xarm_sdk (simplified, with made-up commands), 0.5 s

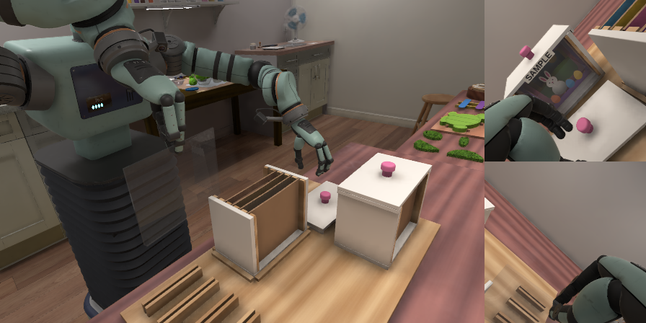R 581 -190 1064, 5 4 -100, 98 -20 4, 0, tips 12 33 104, 14 45 106, 5 37 57. L 611 170 877, 0 0 -100, -99 12 0, 38, tips 13 -14 104, 18 -64 105, 4 -65 105. Base. Camera 877 -419 1207, -56 70 -43, 80 60 -7
right.set_servo_cartesian([581.4, -190.2, 1064.0, 177.6, -2.7, 78.7])
right.set_gripper_position(0)
right.move_thumb(12.3, 33.3, 104.3)
right.move_index(14.1, 44.7, 105.8)
right.move_middle(5.3, 37.0, 57.1)
left.set_servo_cartesian([610.8, 169.8, 877.2, 180.0, 0.0, -96.9])
left.set_gripper_position(400)
left.move_thumb(12.8, -14.0, 104.3)
left.move_index(17.7, -64.3, 105.4)
left.move_middle(3.6, -64.7, 104.9)
base.move(0.0, 0.0, 0.0)

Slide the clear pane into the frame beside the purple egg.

right.set_servo_cartesian([567.0, -95.7, 1068.0, 177.8, -4.1, 78.7])
right.set_gripper_position(1)
right.move_thumb(14.3, 39.3, 103.3)
right.move_index(14.9, 39.0, 103.9)
right.move_middle(5.2, 37.0, 57.6)
left.set_servo_cartesian([610.8, 170.3, 877.1, 180.0, -0.1, -96.9])
left.set_gripper_position(401)
left.move_thumb(13.1, -14.1, 104.3)
left.move_index(17.7, -64.5, 105.4)
left.move_middle(3.6, -65.5, 105.0)
base.move(-0.1, 0.2, 0.0)
